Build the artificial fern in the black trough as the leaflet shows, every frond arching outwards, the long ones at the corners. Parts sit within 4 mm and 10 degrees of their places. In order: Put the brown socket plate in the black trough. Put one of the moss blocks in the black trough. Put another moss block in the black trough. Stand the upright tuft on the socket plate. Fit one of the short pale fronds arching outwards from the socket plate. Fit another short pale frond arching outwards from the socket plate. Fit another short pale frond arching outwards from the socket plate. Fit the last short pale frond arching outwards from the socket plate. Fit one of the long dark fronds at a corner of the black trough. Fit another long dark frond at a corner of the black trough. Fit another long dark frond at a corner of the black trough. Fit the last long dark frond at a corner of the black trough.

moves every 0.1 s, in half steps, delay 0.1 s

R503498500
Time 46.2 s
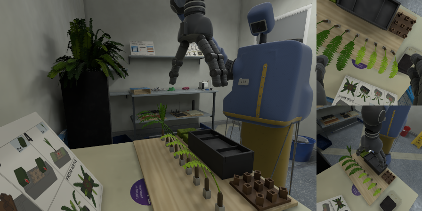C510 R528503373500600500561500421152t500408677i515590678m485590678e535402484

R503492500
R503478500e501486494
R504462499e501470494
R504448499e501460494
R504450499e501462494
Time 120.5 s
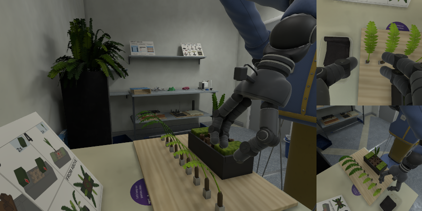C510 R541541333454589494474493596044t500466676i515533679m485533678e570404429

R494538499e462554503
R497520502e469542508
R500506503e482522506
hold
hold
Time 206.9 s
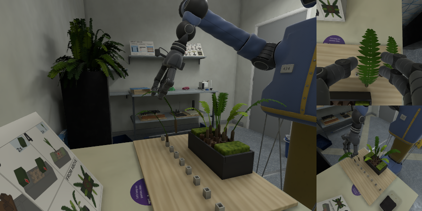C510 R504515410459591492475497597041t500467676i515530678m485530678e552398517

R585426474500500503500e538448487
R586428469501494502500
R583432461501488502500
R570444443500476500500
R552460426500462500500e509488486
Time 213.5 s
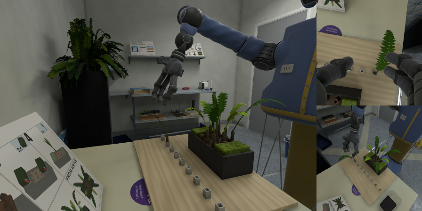C510 R502526421461591488467498594061t500458676i515541678m485540678e550406529

R477520532500514500500
R486510518501508502500
R494506509501504502500
hold
hold
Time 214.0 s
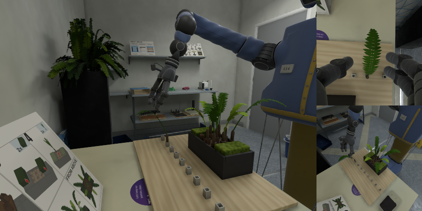C510 R498530426460591492474497596061t500458676i515541678m485540678e549409531

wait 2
R497508500t500502500i500498500m500498500
R491522502497500500500t500503500m500497500
R484534502496502498500i500497500m500496500
R481538501t500501500i500499500m500499500
R488532497t500504499i500496499m500496499
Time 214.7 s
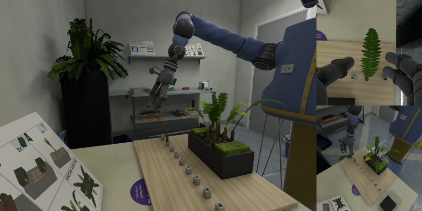C510 R496535427461591491474499597056t500460676i515539678m485538678e547412532

R494522492501498502500t500501500i500499500m500499500
R500508493t500503500i500497500m500497500
R503502498501500502500t500501501m500499500
Rt500502500m500498500
Rt500502500i500497500m500497500
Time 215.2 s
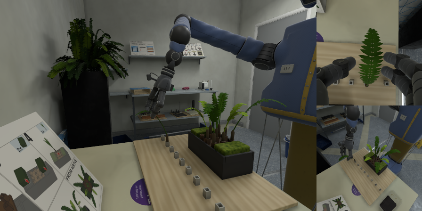C510 R493540426460591491474499597050t500463676i515536678m485535678e545416530

Rt500505500i500495500m500495500
Ri500495500m500495500
Rt500504500i500495500m500495500
Rt500501500i500499500m500499500
Rt500505499i500497499m500497499
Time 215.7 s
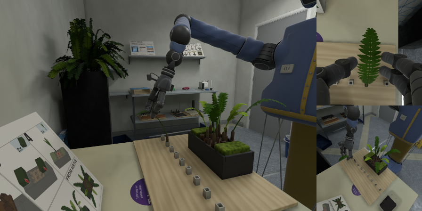C510 R493540426460591491474498597042t500467677i515531678m485531678e545416530

Rt500508498i500495499m500495499
Rm500494498
Rt500509498i500493499m500493499
Rm500493498
hold
Ri500494498
hold
R505494496501500502500
R508490494502500503500
R508480491502500503500e505484486
R506464495502500503500
R503448498
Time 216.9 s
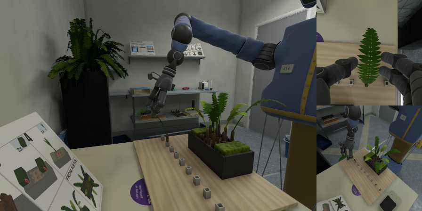C510 R494539425459591492474497597041t500467677i515531678m485530678e545414528

R502436499502500499500
R510426497500506497500
R526414491502516499500
R551414482500528500500e526442458
R573420474501540502500
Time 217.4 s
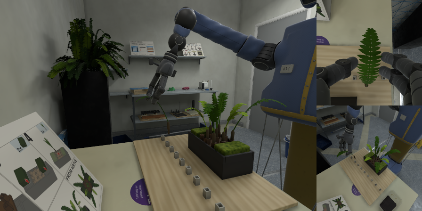C510 R496522425458591494479496598041t500467677i515531678m485530678e551404528

R586426469501548502500e541418410
R591430468501552502500e560404393
R592430469502552503500e578394387
R590432471503552500500e591398388
R583456474503548500500e577426398
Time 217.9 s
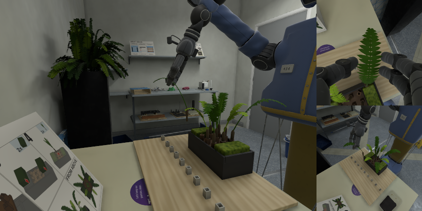C510 R520501418458590514525497597041t500467677i515531678m485530678e570375500

R569502479502542499500e534474415
R543544488502530499500
R515572496500514497500
R501570502
R500550503
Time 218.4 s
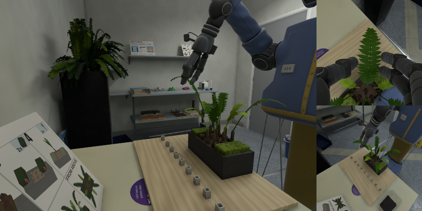C510 R531508415464590525550496586041t500467677i515531678m485530678e570376486

R504526499
R506512498
R503504498
hold
hold
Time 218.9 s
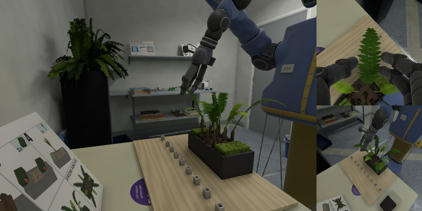C510 R531514415464590525550496587041t500467677i515531678m485530678e567379485

hold
hold
R503500498
R502504499
R500508500
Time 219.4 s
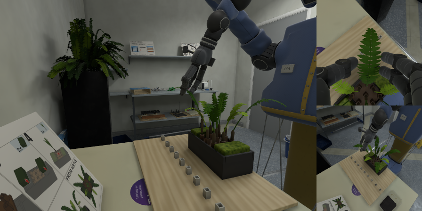C510 R531515415464590525550496587041t500467677i515531678m485530678e567379485

R503510500e495506496
R504510499
R504508499
R503508498
R503508498
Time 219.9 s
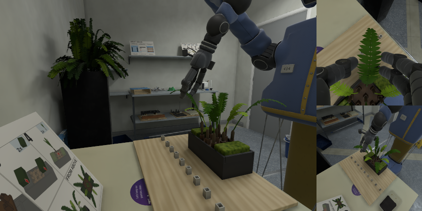C510 R531518415464590525550496587041t500467677i515531678m485530678e566380483

R503508498
R504508499
R504508499
R504508499
R503510498
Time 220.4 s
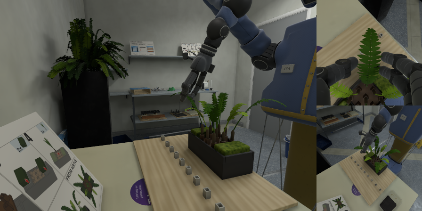C510 R531521415464590525550496587041t500467677i515531678m485530678e565382482

R503510498
hold
R503500500
hold
hold
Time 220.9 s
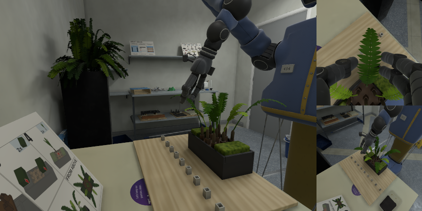C510 R531523415464590525550496587041t500467677i515531678m485530678e564383482

R503498498
Rt500504499i500497500m500497500
Rt500501500i500499500m500499500
Rt500498500i500501500m500501500
Rt500497500i500503500m500503500
Rt500496500i500504500m500504500
Rt500496500i500505500m500505500
Rm500504500
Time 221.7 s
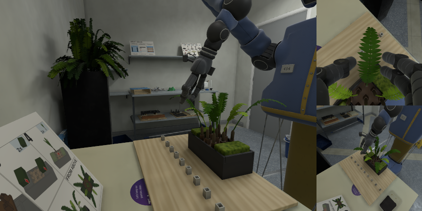C510 R531523415464590525550496587049t500463677i515535678m485534678e564383482

hold
hold
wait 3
R502484499
R502468499t500496500i500504500m500504500
R503444498t500488500i500512500m500513500e522474513
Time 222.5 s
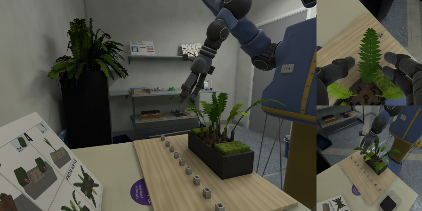C510 R531521415464590525550496587054t500461677i515538678m485537678e564382482

R505426496t500488500i500512500e532464516
R508412494e537458520
R510408493e542456516
R508412491e562444504
R510422493e565444497
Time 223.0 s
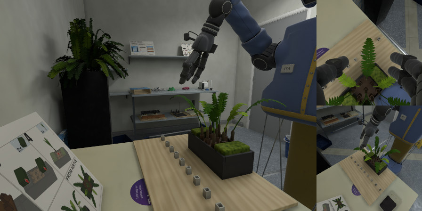C510 R532501414464590524550496587079t500449677i515550678m485550678e574372487

R510440493e544464499
R506460495e520484503
R502482499
hold
hold
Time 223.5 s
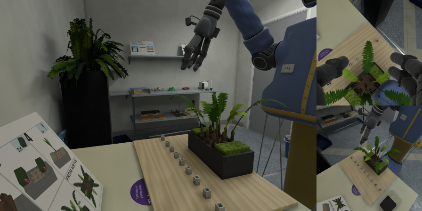C510 R533490413464590525550496587079t500448677i515550678m485550678e584363487

hold
hold
hold
hold
hold
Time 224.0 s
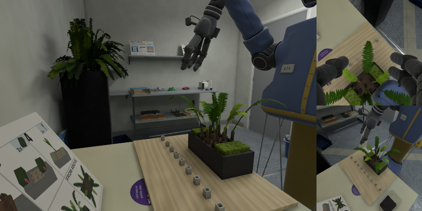C510 R533490413464590525550496587079t500448677i515550678m485550678e585363487

hold
R503498498
hold
hold
hold
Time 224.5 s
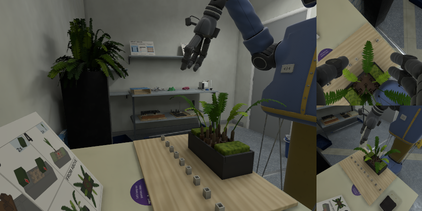C510 R533490413464590525550496587079t500448677i515550678m485550678e584363487

done
